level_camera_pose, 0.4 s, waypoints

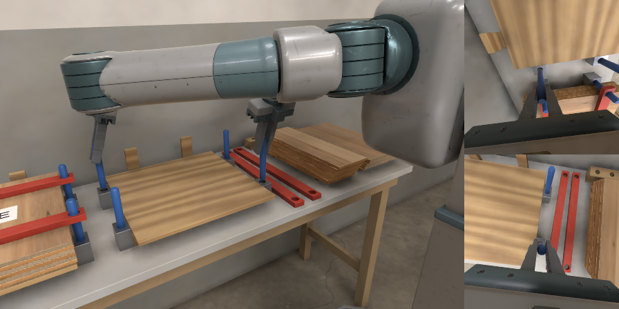R 80 360 889, -16 95 27, 86 0 51, 19. L -405 361 850, -27 95 -16, 51 0 -86, 19. Base. Camera 524, -1 39 92, 100 2 0
R520590472484595527586500551019 L399590462473595484551500414019 B500500500

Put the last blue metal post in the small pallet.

R520593472484595527586500551000 L399593462473595484551500414000
